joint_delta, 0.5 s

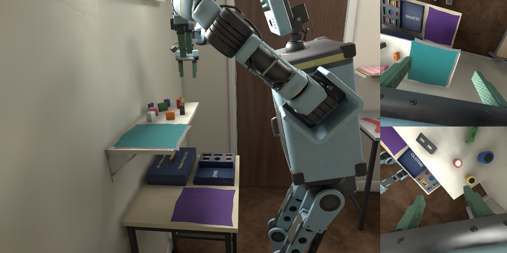R joints 139 44 -112 83 -63 96 -29, 498 -298 502, 2 6 -100, 90 -43 0, 70. L joints 143 20 -89 72 -55 115 -120, 417 115 656, 0 0 -100, 0 100 0, 110. Torso joints 501. Base. Camera 230 1091 751, 18 -92 -35, -98 -17 -8

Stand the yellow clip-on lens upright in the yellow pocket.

R479496476450480469642495 L500500500500500500500500
